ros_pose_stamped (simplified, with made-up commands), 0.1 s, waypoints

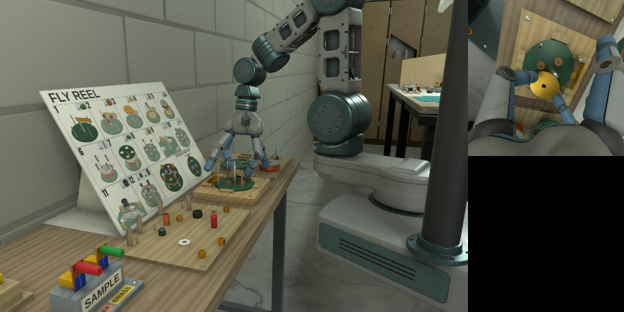R 468 119 47, -2 17 -99, 100 8 -1, 45, tips 0 -33 156, 113 0 146, 0 31 156, -114 0 146. Base. Camera -233 713 317, 75 -62 -25, -64 -77 -1
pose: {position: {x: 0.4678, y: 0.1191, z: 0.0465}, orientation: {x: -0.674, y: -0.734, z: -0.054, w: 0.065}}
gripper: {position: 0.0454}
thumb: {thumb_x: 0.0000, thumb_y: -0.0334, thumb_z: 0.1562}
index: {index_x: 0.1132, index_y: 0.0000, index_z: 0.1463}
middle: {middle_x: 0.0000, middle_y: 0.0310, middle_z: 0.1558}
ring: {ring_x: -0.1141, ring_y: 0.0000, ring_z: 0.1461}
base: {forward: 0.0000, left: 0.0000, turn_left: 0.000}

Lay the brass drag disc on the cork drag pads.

pose: {position: {x: 0.4668, y: 0.1195, z: 0.0819}, orientation: {x: -0.674, y: -0.734, z: -0.057, w: 0.067}}
gripper: {position: 0.0311}
thumb: {thumb_x: 0.0000, thumb_y: -0.0250, thumb_z: 0.1535}
index: {index_x: 0.1046, index_y: 0.0000, index_z: 0.1517}
middle: {middle_x: 0.0000, middle_y: 0.0197, middle_z: 0.1520}
ring: {ring_x: -0.1051, ring_y: 0.0000, ring_z: 0.1520}
